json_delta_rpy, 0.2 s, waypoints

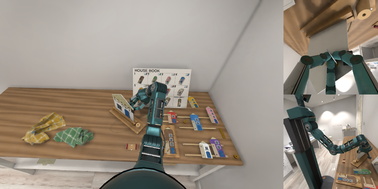R 577 75 160, -12 69 -71, -94 16 31, 3, tips 0 -8 153, 11 6 152, -8 4 153. Base. Camera 110 2 755, 69 2 -72, 2 -100 0

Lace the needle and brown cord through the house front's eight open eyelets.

{"arm": {"position": {"x": 0.2, "y": 0.0, "z": 0.1}, "grip": 0.04, "thumb": {"thumb_x": 0.0, "thumb_y": 0.0, "thumb_z": -1.0}, "index": {"index_x": 4.0, "index_y": 2.0, "index_z": 0.0}, "middle": {"middle_x": 1.0, "middle_y": 0.0, "middle_z": 0.0}}}
